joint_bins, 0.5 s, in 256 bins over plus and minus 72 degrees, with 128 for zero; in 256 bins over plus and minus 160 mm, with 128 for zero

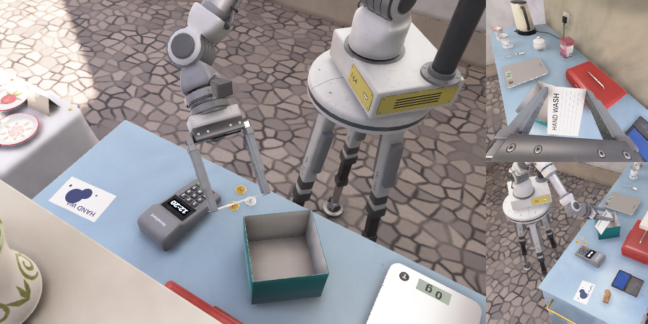R joints -23 38 3 94 70 56 59, 462 421 1073, -13 82 -56, 99 16 0, 76. Torso joints 331. Camera 540 786 1593, -15 -63 -76, -97 23 0

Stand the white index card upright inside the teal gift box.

127 125 145 160 201 120 72 236 128
